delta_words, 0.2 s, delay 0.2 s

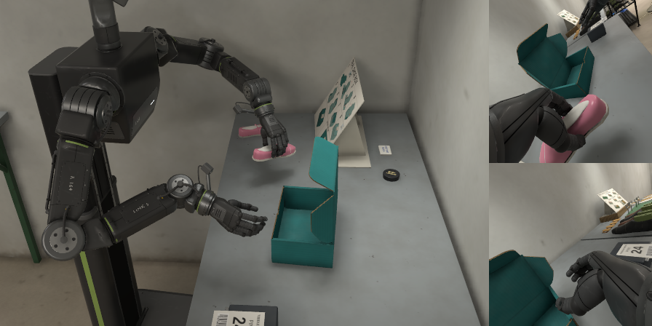R -3 813 1057, 85 40 34, 37 0 -93, 38, tips 13 14 104, 18 65 106, 3 65 106, -10 65 102, -23 67 92. L 44 872 1454, 0 100 -7, -50 5 86, 32, tips 13 -14 104, 17 -58 106, 3 -59 105, -11 -62 102, -23 -59 92. Base. Camera 990, -2 53 85, 100 5 0

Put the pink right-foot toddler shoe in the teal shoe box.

R right 0 tipaway 0 open 1t500500500i500500500r500501500l501501500 L right 24 up 28 near 93 tipnear 3 ccw 19 tipright 5 close 15t501484497i500509498m500504499r500501500l500500500 B500500500
